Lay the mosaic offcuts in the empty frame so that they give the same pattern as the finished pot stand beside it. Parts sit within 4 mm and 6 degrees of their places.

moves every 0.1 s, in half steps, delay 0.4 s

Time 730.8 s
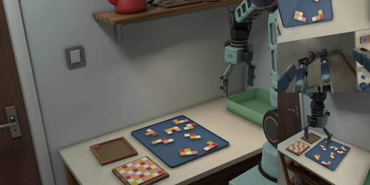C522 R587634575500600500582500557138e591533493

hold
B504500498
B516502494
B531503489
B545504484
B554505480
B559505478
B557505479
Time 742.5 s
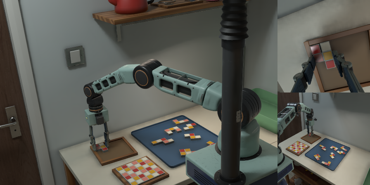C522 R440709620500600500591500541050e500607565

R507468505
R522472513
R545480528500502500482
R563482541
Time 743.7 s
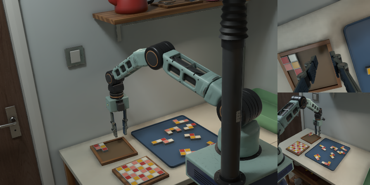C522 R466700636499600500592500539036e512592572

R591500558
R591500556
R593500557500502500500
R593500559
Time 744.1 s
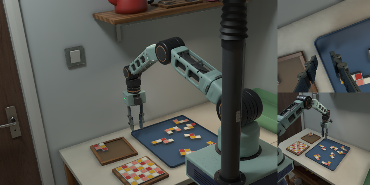C522 R488700650500600500593500537036e525591580

R593502559500502498500
R591502556500502498500
R588506554
R580510549502502500500
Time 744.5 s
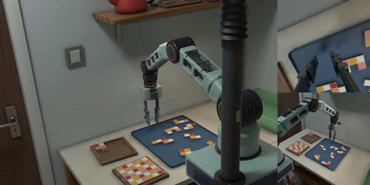C522 R509700662499600500593501536036e536594587

R562512538
R545512528500502500500
R528514518
R511514508
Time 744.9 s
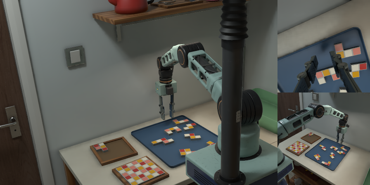C522 R526701672500600500594500535036e544600592

hold
R498502502
hold
R500500500
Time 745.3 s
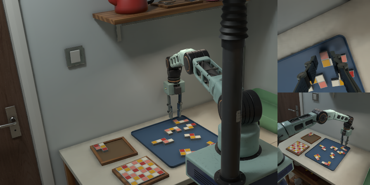C522 R534704678500600499594501534036e550609595

hold
hold
hold
hold
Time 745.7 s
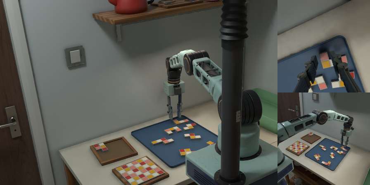C522 R534705678500600500594500534036e550610595

hold
R500498500
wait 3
R500514500
R498526500
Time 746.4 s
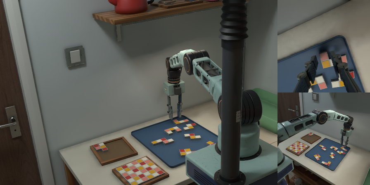C522 R534704678500600500594500534036e550609595

R498528500
R500518500
R500510500
R500504500502500500477
R500502500
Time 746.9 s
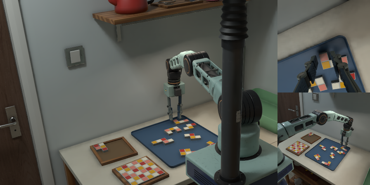C522 R534708678500600500594500534036e550613595

hold
hold
hold
hold
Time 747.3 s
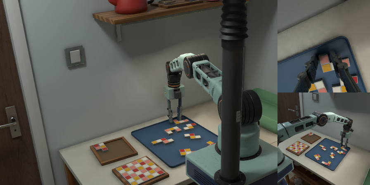C522 R534710678500600500594500534033e550613595

R500498500
R500484500
R498468498500502500500
R485464490498508500500
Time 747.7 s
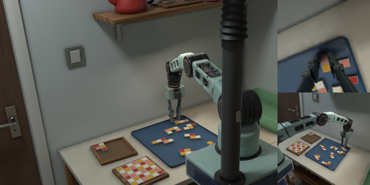C522 R534710678500600500594500534023e550612595

R468466482498516500500
R445474471498528498500
R428476462500536498500
R417484455500542500500
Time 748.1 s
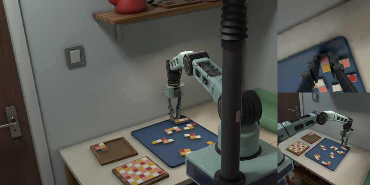C522 R534707678500600501594500534023e549609595

R412490450500546500500
R412496448498548500500
R408498450498548500500
R410498450498548500500
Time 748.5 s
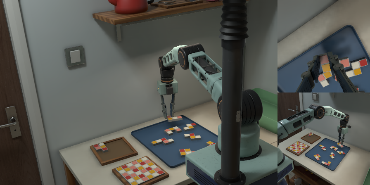C522 R523701672500600500599499515023e543601592

R410500450500548502500
R412500450500548500500
R410500450500548500500
R409500452500548500500
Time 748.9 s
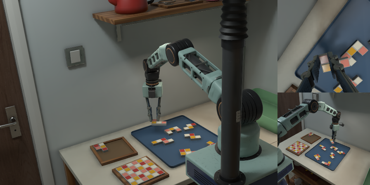C522 R501699660500600500597500475023e528594583

R411500452500548502500
R412502450498548502500
R414506450498546500500
R417510457500542500500
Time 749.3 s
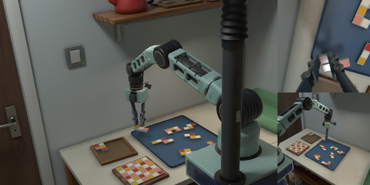C522 R482699649500600500582500443023e516594576

R429514460500538500500
R447516471500528502500
R464518481500520502500
R483514492
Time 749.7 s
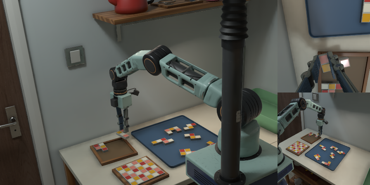C522 R465700640500600500561500420023e509598571

R494510497
R500504500500500500500
hold
hold
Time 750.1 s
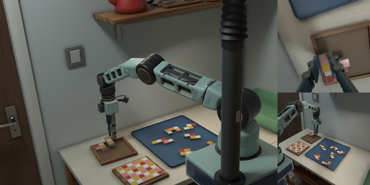C522 R453703633500600500542500409023e503604567

R500504500
R498508498
R498510498
R500510498
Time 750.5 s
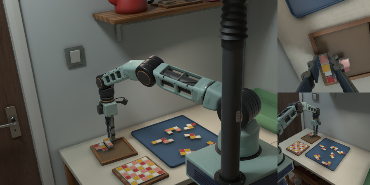C522 R452704633500600500540500409023e503606567

R500512500
R500514500
R498510502
R498506502
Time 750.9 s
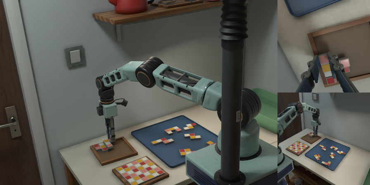C522 R452706633500600500541500409023e503606567

hold
R500502500
hold
hold
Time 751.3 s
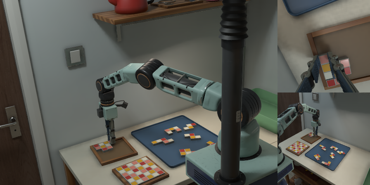C522 R452709633500600500541500409023e503609568

R500502500500500500510
R500502500500500500506
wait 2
R500494500
R500478500
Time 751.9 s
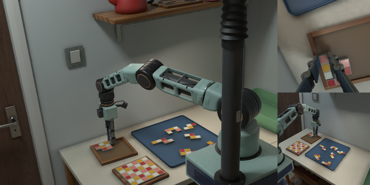C522 R452709633500600500541500409026e503609567

R510468501500498500500
R528470500500492500500
R553478499500482500532
R577482496500474500500
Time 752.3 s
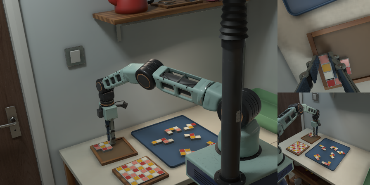C522 R452708633500600500540500409029e503607567

R596484494500468500500
R605488496500466498500
R611494496498464498500e544438504
R611500496498464498500
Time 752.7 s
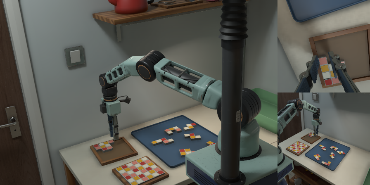C522 R458703633500600501547501412031e504598566

R613500497500462498500
R612500494500462500500
R612498494498464500500
R611498496498464498500
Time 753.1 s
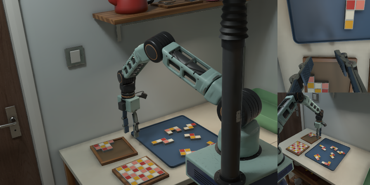C522 R480700632500600501567501426061e513581566

R611500496500462498500
R613500497500462498500
R613500497500464500500
R609502496498464500500
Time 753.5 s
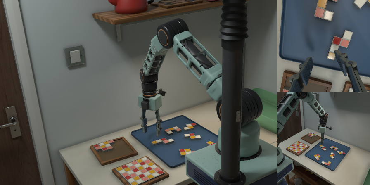C522 R507700631499600500587501450061e530569570

R605506498498464498500
R593510498500468498500
R577512496500476500500
R555512499500482500500
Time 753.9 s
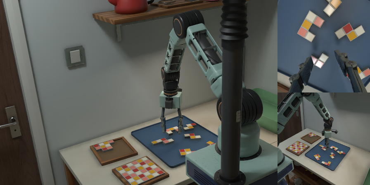C522 R528700630499600501596501473061e541565572

R532514500500488500500
R512512500
R504508501
hold
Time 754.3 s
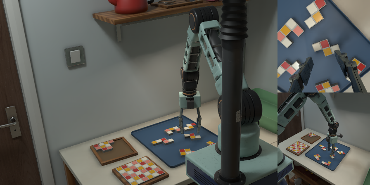C522 R550702629500600500600500497061e557563576

R500500500
hold
hold
R502512500
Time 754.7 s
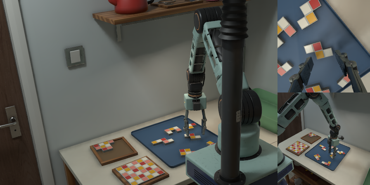C522 R553705629499600500600501501061e558564577

R502524502
R502526502
R500518500
R500510500
R500504500500498500477
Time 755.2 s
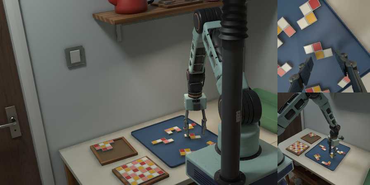C522 R553705629500600500600500501061e558565577

R500502500
hold
hold
hold
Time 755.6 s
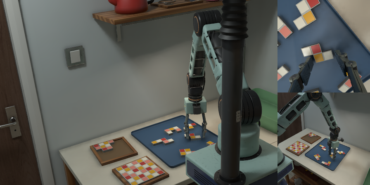C522 R553710629500600500600500501061e558568579

hold
R500496500500502500490
R500484500
R498468500500498500500
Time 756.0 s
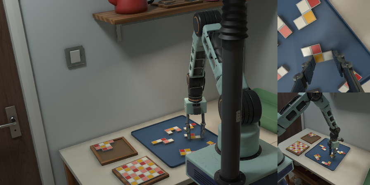C522 R553710629500600500600500502048e558568579

R484464500500488498500
R464468501500478500500
R437474502500464500500
R417478505500452500500
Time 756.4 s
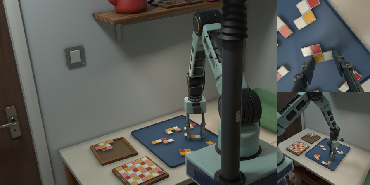C522 R553708629500600500600500501048e558567579

R403484503500444500500
R397492503500440500500
R395496502500438500500
R395498502500436502500
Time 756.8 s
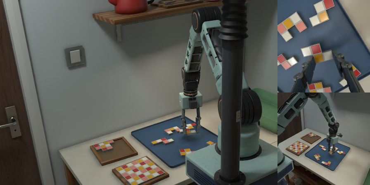C522 R546701629500600500598500517048e555563575

R395500502502436502500
R395500502502438502500
R395500502502438500500
R397500503500438500500
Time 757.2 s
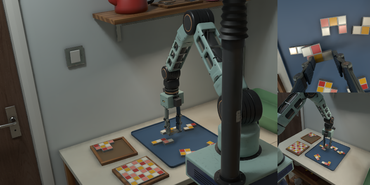C522 R524699630501600500582499558048e548565575

R397500503500438502500
R397500505502438502500
R397502505502438502500
R397506503502440502500
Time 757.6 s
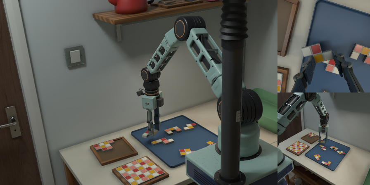C522 R499699631501600500540499591048e538574578

R407510504502446502500
R419512501502452500500
R439516502502464500500
R457518502500474502500
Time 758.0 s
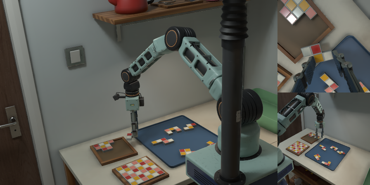C522 R479699632500600500500500600048e531582579

R480514501500486502500
R494508499
R500504500
hold
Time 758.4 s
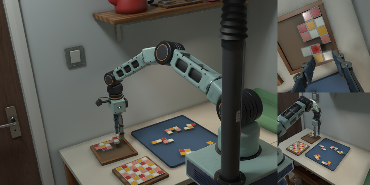C522 R461703632501600500463500593048e520598580

hold
hold
R500504498
R500508498
